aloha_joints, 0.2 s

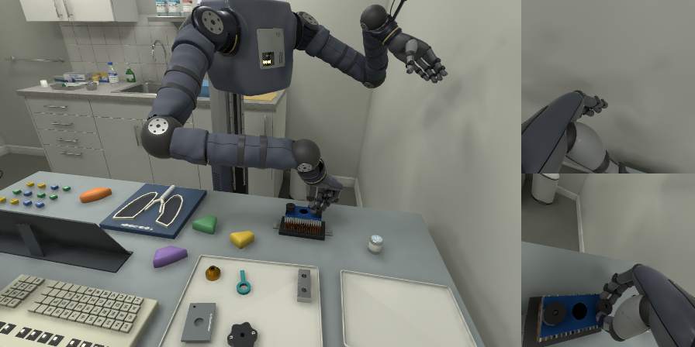R joints 31 47 -54 101 80 -61 -53, 428 -153 85, 0 -1 -100, 5 100 -1, 18, tips 16 31 123, 24 64 125, 6 65 124, -10 43 56, -22 42 51. L joints 51 38 -36 134 24 -113 126, 530 182 420, 60 -45 -66, -50 -86 13, 96, tips 15 12 123, 21 -106 124, 4 -106 125, -13 -107 122, -28 -104 102. Torso joints 854. Base. Camera 758 -741 535, -60 65 -46, 73 68 0
[0.888, 0.661, -0.633, 2.336, 0.424, -1.972, 2.191, 1.00, 0.015, 0.012, 0.123, 0.021, -0.106, 0.124, 0.004, -0.106, 0.125, -0.013, -0.107, 0.122, -0.028, -0.104, 0.102, 0.544, 0.817, -0.937, 1.765, 1.402, -1.061, -0.920, 0.19, 0.016, 0.031, 0.123, 0.024, 0.064, 0.125, 0.006, 0.065, 0.124, -0.010, 0.043, 0.056, -0.022, 0.042, 0.051, 0.854, 0.000, 0.000, 0.000]

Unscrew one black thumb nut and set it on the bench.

[0.887, 0.662, -0.631, 2.336, 0.425, -1.971, 2.190, 1.00, 0.015, 0.012, 0.123, 0.021, -0.106, 0.124, 0.004, -0.106, 0.125, -0.013, -0.107, 0.122, -0.028, -0.104, 0.102, 0.678, 0.712, -1.006, 1.583, 1.575, -1.338, -1.402, 0.04, 0.016, 0.048, 0.118, 0.022, 0.058, 0.123, 0.005, 0.058, 0.122, -0.010, 0.043, 0.056, -0.021, 0.042, 0.051, 0.854, 0.000, 0.000, 0.000]
